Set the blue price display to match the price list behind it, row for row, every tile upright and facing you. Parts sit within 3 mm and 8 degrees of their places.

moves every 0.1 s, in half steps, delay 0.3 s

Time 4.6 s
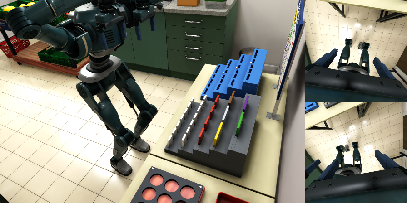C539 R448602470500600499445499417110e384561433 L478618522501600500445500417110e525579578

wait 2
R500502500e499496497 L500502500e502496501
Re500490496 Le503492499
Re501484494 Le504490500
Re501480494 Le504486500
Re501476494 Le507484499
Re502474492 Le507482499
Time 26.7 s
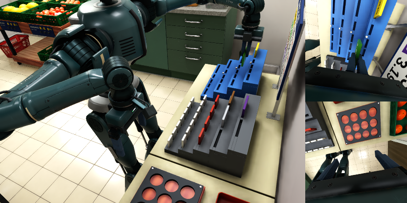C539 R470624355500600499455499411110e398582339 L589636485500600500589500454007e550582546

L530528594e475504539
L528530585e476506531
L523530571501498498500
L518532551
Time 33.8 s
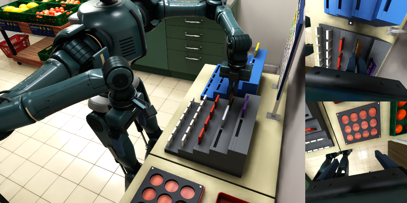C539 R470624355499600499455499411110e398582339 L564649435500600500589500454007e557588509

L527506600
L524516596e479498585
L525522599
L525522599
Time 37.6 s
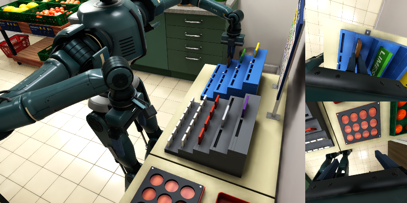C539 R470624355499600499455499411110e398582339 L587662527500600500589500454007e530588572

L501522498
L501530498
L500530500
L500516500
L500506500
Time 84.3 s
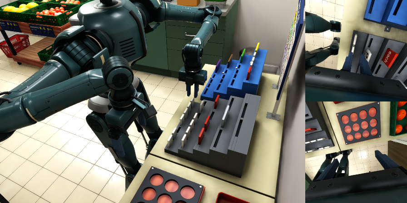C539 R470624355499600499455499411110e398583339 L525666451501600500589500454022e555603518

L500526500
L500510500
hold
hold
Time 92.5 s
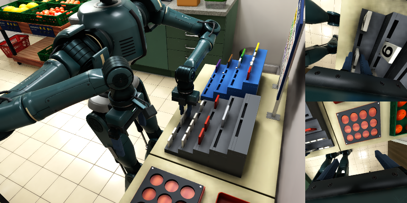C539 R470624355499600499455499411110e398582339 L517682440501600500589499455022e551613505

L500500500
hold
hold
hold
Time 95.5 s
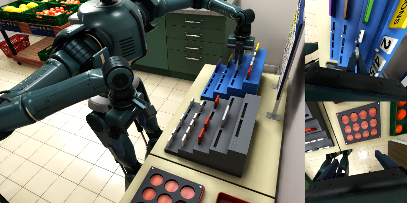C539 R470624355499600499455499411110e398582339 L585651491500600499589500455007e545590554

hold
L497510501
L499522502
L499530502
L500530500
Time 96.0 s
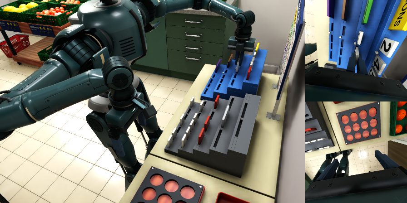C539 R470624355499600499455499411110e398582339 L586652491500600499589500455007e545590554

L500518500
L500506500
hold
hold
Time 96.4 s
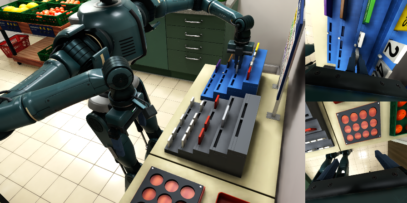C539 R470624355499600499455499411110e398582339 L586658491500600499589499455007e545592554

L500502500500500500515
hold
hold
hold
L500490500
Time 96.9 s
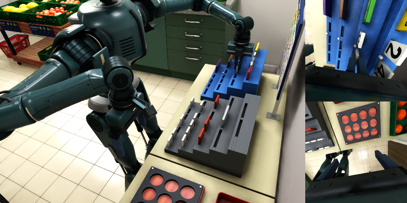C539 R470624355499600499455499411110e398582339 L586658491500600499589499455010e545592554

L500472500
L494450495
L486430484
L467430466
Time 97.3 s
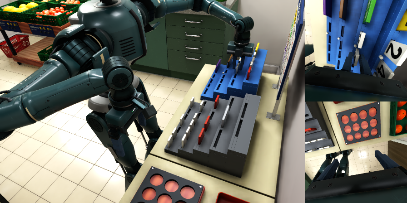C539 R470624355499600499455499411110e398582339 L586658491500600499589500455022e545592554

L445448444e515478478
L430470428
L424488423
L422500422
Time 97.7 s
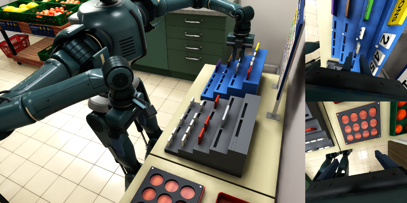C539 R470624355499600499455499411110e398582339 L582645488500600499589499455022e546589553

L422508422
L422510422
L420510421
L422510422
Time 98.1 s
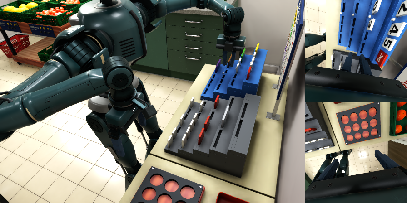C539 R470624355499600499455499411110e398582339 L566641471501600499589499455022e550587545

L424512423
L422512422501500503500
L424510423
L424510423500500500500
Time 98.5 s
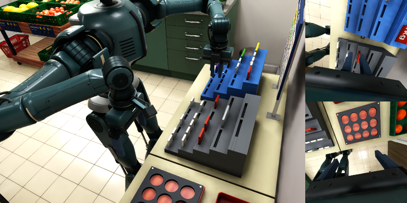C539 R470624355499600499455499411110e398582339 L550643454501600499589499455022e556589529

L422510422
L422510422
L423514425
L423520425
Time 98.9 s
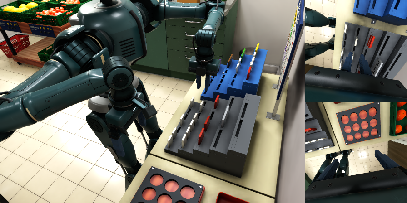C539 R470624355499600499455499411110e398582339 L533646437500600500589500455022e557592507

L425528426
L430538428
L435552433
L443566443
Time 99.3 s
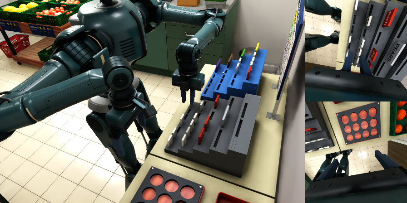C539 R470624355499600499455499411110e398582339 L516649420501600500589500455022e552595485

L455582456
L472588471
L486580487
L495568496
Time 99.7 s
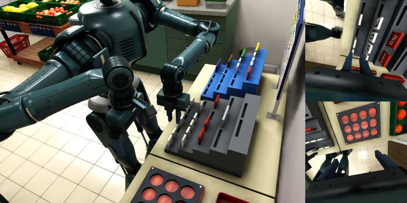C539 R470624355499600499455499411110e398582339 L502660405501600501589500455022e541601468

L500548500
L502532501
hold
L500502500
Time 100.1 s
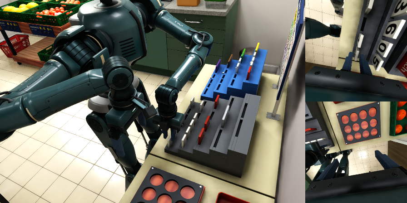C539 R470624355499600499455499411110e398582339 L497677401501600500589500455022e535610464

hold
hold
L500500500500502500478
hold
hold
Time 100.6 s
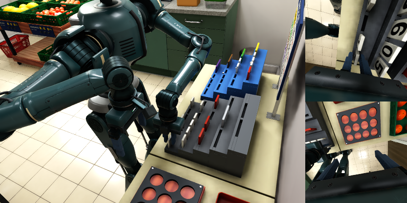C539 R470624355499600499455499411110e398582339 L498682401501600500589499455022e534612464

hold
hold
hold
L500490500
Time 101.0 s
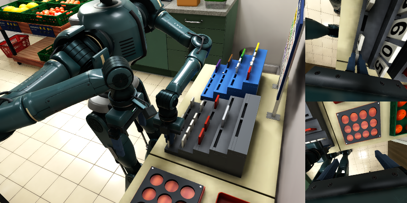C539 R470624355499600499455499411110e398582339 L498682401501600500589499454007e534612464

L500474500
L502452501
L504432502
L508416506
L512406512
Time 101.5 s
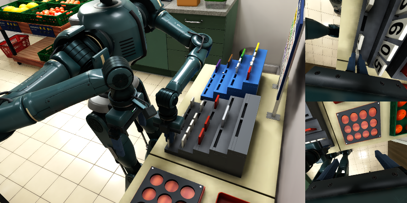C539 R470624355499600499455499411110e398582339 L498679401501600500589499454007e535610464

L519404520
L531406528
L543416539
L553428550
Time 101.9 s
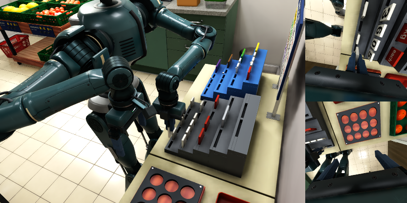C539 R470624355499600499455499411110e398582339 L499661402501600499589499454007e539601465

L561442558
L567456564
L571472568
L575484570
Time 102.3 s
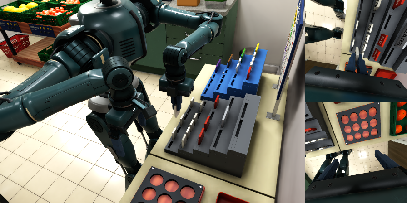C539 R470624355500600499455499411110e398582339 L508643411501600499589499454007e547592474

L577494571
L577502571
L574510572
L576514572
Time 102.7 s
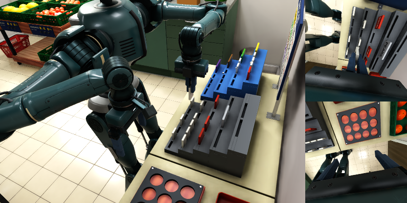C539 R470624355500600499455499411110e398582339 L523636426500600499589499454007e555588493

L576518572500498500500
L575518570
L573518569
L577518571501500498500
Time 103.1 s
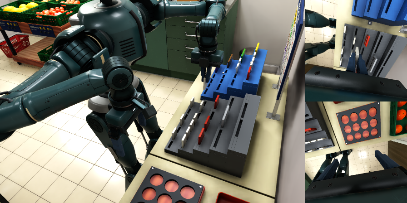C539 R470624355500600499455499411110e398582339 L540637442500600500589500454007e557589514

L577520571
L575520570e480496564
L575518570
L573518569
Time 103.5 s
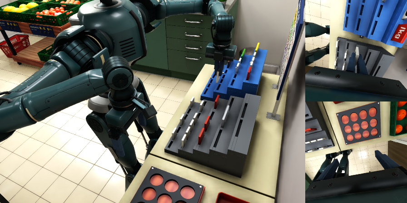C539 R470624355500600499455499411110e398582339 L556641457500600499589500455007e555591532

L565520563
L554522553
L540526537
L523528520
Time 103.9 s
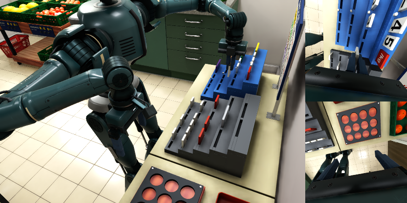C539 R470624355499600499455499411110e398582339 L572645473500600500589500455007e550591544

L511522510
hold
hold
hold
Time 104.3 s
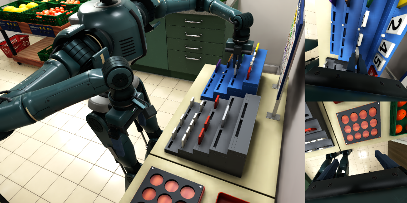C539 R470624355499600499455499411110e398582339 L581651481500600500589500455007e548592549

L500512500
L500524500
L500530500
L498530499
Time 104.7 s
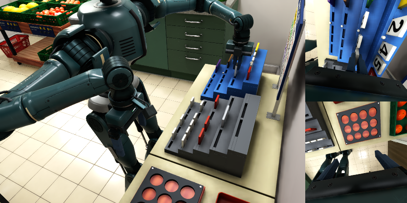C539 R470624355499600499455499411110e398582339 L581652482500600500589500455007e548593549

L498518499
L500506500
L500502500
hold
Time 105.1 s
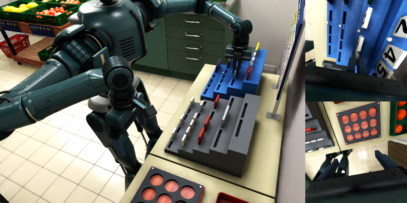C539 R470624355499600499455499411110e398582339 L581658482500600500589500455007e548595548

L500502500500500500515
hold
hold
hold
L500496500
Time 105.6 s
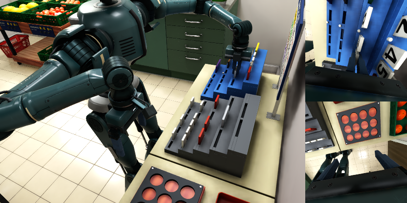C539 R470624355500600499455499411110e398582339 L581658482500600500589500455011e548595548

L500482500
L499464497
L489448486
L477442469
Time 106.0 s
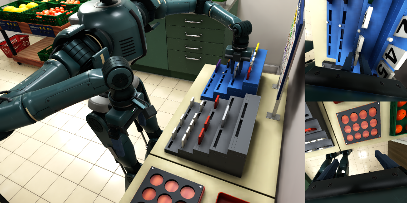C539 R470624355499600499455499411110e398582339 L581658482500600500589500455022e548595548

L458460444
L445484426e522496451
L436506416e523500442
L436518416e522508431
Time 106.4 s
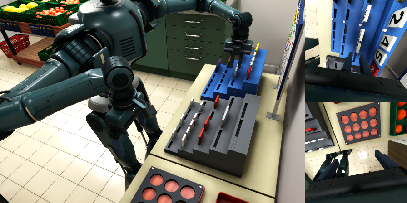C539 R470624355499600499455499411110e398582339 L578647477501600500589499455022e549592547

L436524416
L438526417
L440534422
L447544430
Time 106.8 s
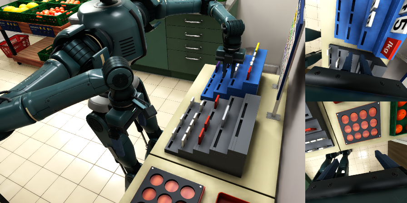C539 R470624355499600499455499411110e398582339 L564649459501600500589500455022e554592535

L465556454
L483560476
L493552492
L499536497
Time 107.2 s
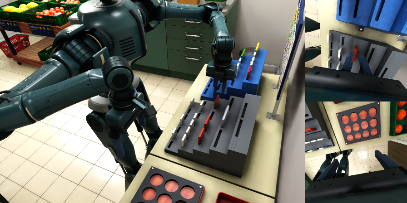C539 R470624355499600499455499411110e398582339 L552657443501600500589500454022e556597519

L500518500
L500506500
hold
hold
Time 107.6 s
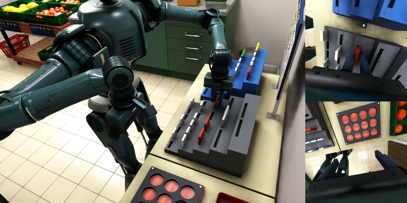C539 R470624355499600499455499411110e398582339 L551667441500600500589500455022e555603515

L500500500502500501478
hold
hold
hold
hold
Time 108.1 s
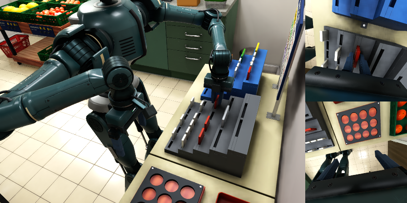C539 R470624355499600499455499411110e398582339 L551667441500600501589500455014e555603515

hold
L500490500
L500472500
L505452507
L515434519
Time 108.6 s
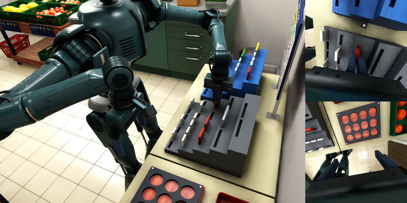C539 R470624355499600499455499411110e398582339 L551667441500600501589500455007e555603514

L533432538
L551446560
L564464574500500500500
L571478579498500499500
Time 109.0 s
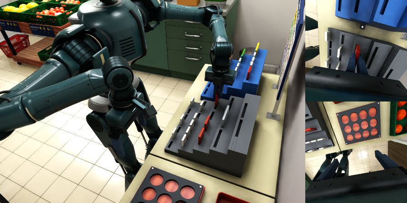C539 R470624355499600499455499411110e398582339 L553658442500600500589500455007e556599517

L565490576
L554500566
L540510546
L526520528
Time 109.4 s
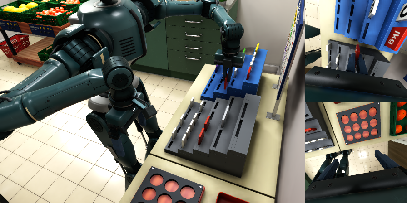C539 R470624355499600499455499411110e398582339 L565649457500600500589499454007e554594532

L511520514
hold
hold
hold
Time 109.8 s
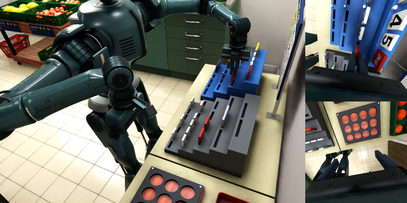C539 R470624355499600499455499411110e398582339 L574650468500600499589500454007e552593540

L503512499
L504524500
L502530501
L500528500
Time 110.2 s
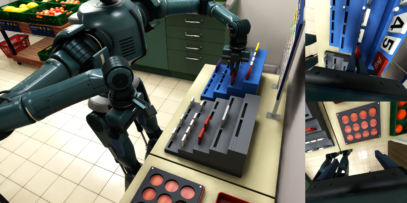C539 R470624355499600499455499411110e398582339 L575652469500600500589499454007e552594540

L500518500
L500506500
hold
hold
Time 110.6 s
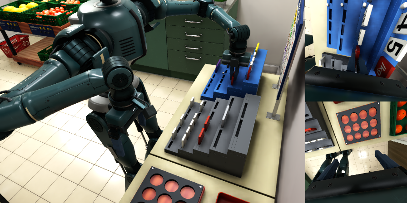C539 R470624355499600499455499411110e398582339 L575658469500600500589500454007e551596540

L500500500500500500515
hold
hold
hold
hold
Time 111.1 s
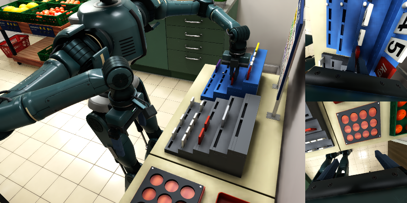C539 R470624355499600499455499411110e398582339 L575658469500600500589500454012e551596540

hold
L500492500
L500476500
L495456493
L486442484
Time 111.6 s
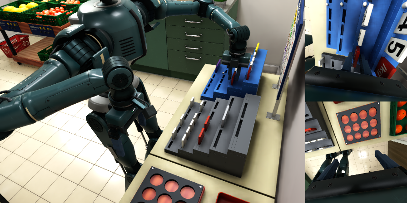C539 R470624355499600499455499411110e398582339 L575658469500600500589500454022e551596540

L469444467e510478478
L449460444e516482459
L436484431
L430500424
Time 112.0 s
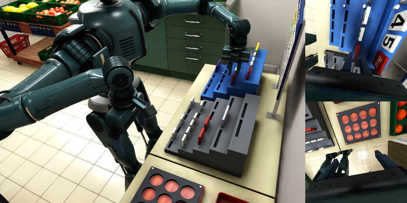C539 R470624355499600499455499411110e398582339 L574650468500600500589499454022e552594539

L430508424
L431512427
L431514427
L429514426
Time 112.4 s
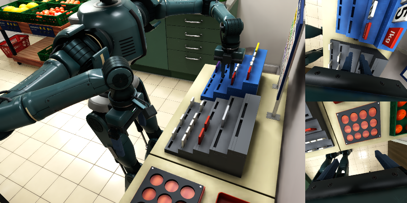C539 R470624355499600499455499411110e398582339 L561645453501600500589499454022e555592528

L431512427
L430512424
L432514425
L431516427
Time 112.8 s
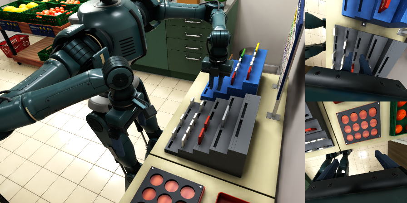C539 R470624355499600499455499411110e398582339 L546647437501600500589499454022e557595511

L433522427499500502500
L434530430
L438544435500500500500
L449560444
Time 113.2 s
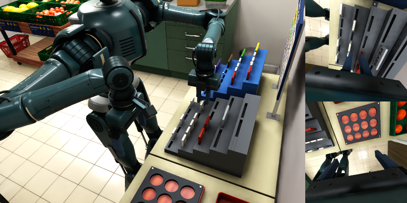C539 R470624355499600499455499411110e398582339 L531651420501600500589499454022e553597491

L465568463
L484568483
L495558496
L498542499
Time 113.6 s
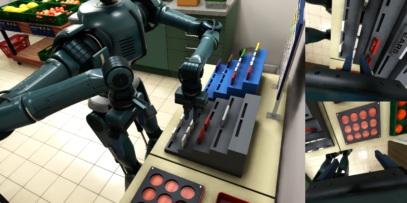C539 R470624355499600499455499411110e398582339 L518660406501600501589500455022e545603475

L498526499
L500510500
hold
L502500501
